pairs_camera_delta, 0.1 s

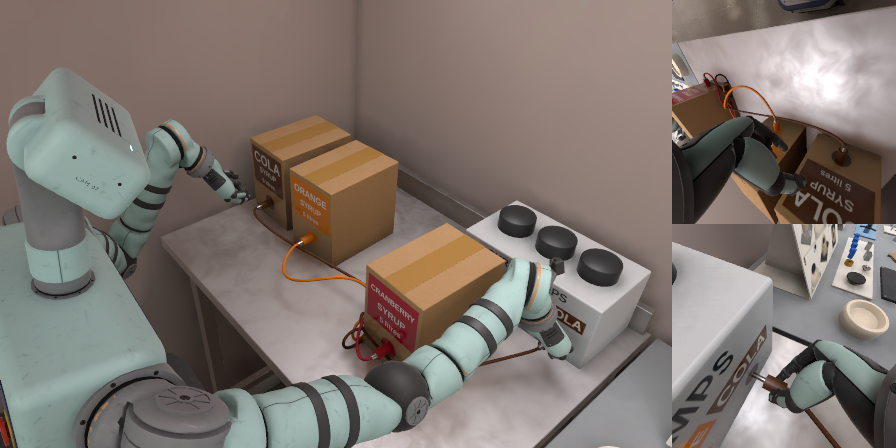R 382 215 1011, 13 29 95, 53 79 -31, 5, tips 10 27 104, 13 50 106, 5 38 52. L -209 -83 1222, 38 -9 92, -56 -82 15, 24, tips 13 -14 105, 13 -65 105, 5 -37 62. Base. Camera 828, 0 -80 -60

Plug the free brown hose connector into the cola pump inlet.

R: position x=+7 y=-4 z=+5 rotation rx=+0.2 ry=+0.0 rz=-0.2 grip=-5 thumb thumb_x=+7 thumb_y=+34 thumb_z=-18 index index_x=+7 index_y=-33 index_z=-19 | L: position x=+0 y=+0 z=+0 grip=-1 thumb thumb_x=+1 thumb_y=-1 thumb_z=+0 index index_x=+1 index_y=+1 index_z=+0 middle middle_x=+0 middle_y=+0 middle_z=+0 | base forward=+0 left=+0 turn_left=+0.0
